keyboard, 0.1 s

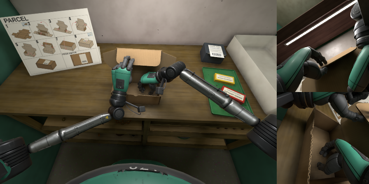R 41 523 377, 0 100 1, -87 -1 49, 24, tips 15 27 124, 23 67 125, 7 66 125, -10 40 66, -21 39 59. L -34 368 418, 22 9 97, -1 100 -9, 10, tips 16 -37 124, 23 -61 126, 4 -64 128, -10 -42 56, -22 -42 51. Base. Head 3 50. Camera 540, 0 81 58, 100 0 0

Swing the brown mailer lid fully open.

R> x9 thumb -1 5 -1 index 0 -3 -1 middle -1 -2 -1 ring 0 0 -2 little 0 0 -1 L> s3 z19 thumb -1 2 1 index 0 -2 -1 ring 0 0 2 little 0 1 2
